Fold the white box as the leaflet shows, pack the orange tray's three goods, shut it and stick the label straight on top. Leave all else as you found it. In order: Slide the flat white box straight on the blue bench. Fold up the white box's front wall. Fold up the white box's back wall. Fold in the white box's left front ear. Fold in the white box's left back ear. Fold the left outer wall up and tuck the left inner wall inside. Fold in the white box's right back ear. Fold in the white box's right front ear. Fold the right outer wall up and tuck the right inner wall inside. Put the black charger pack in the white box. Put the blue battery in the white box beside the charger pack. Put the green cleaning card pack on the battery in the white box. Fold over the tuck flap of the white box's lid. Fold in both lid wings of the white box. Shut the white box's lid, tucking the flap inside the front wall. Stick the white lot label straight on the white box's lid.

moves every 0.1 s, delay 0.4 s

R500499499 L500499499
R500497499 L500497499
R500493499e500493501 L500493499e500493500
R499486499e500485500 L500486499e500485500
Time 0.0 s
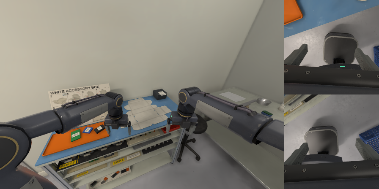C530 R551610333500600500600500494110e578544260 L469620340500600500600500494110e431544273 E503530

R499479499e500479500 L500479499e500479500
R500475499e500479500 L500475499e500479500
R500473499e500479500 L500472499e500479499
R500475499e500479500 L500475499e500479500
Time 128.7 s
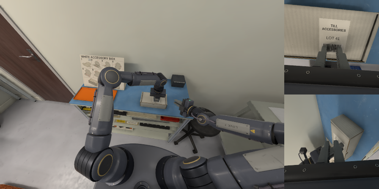C551 R562642349461545581495586449009e617561256 L531660362500600500599500485022e464574332 E508550

hold
hold
hold
hold
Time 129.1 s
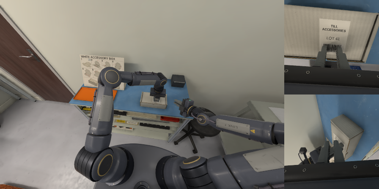C551 R561642349461545581495586449009e617561256 L530660362500600500599500485022e464573331 E508550

R498499499
hold
R498499498
L499499499
hold
R499500499500500500540 L499498499500500500540
R499500499500500500540 L499489499500500500540
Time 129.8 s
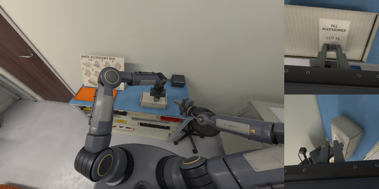C551 R561642349461545581495586449009e617561256 L531660362500600500599500485022e464574331 E508550

R499499500500500500540 L499475499500500500540
R499499499500500500540 L493466500501501499540
R499499499500500500540 L484465501502501497540e478484492
R498499499500500499535 L467468503504500495500
L451469506506500492500
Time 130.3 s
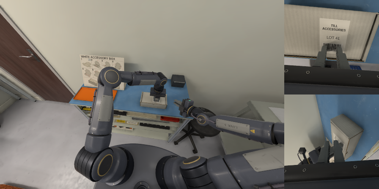C551 R561643349461545581495586449013e617561256 L531657362500600500599500485023e463571330 E508550

L434470508507501490500
L423472509509501488500e424477458
L438480506507501490500
L470492501
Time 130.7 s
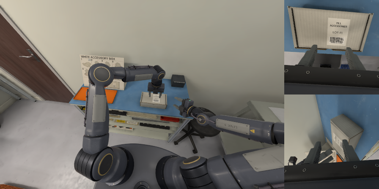C551 R561643349462545580495586449049e616561257 L524645363504600503599497484070e454565327 E508550

L497499500
hold
hold
hold
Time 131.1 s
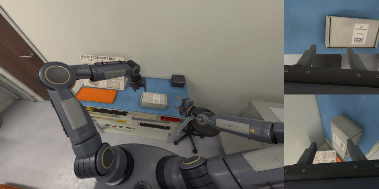C551 R561642349462545580495586449069e617560257 L497634367519597514597483482070e427555312 E508550

hold
hold
hold
hold
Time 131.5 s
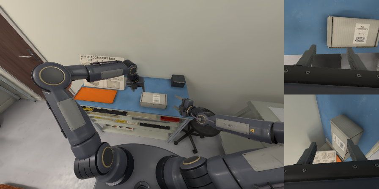C551 R561642349462545580495586449069e616560257 L496634367520597514597483481070e426555311 E508550

hold
hold
hold
hold
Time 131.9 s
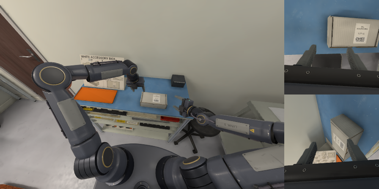C551 R561642349462545580495586449069e616560257 L496634367520597514597483481070e426555311 E508550

hold
hold
hold
hold
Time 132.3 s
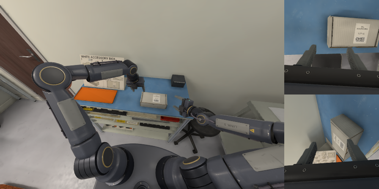C551 R561642349462545580495586449069e616560257 L496634367520597514597483481070e426555311 E508550

done
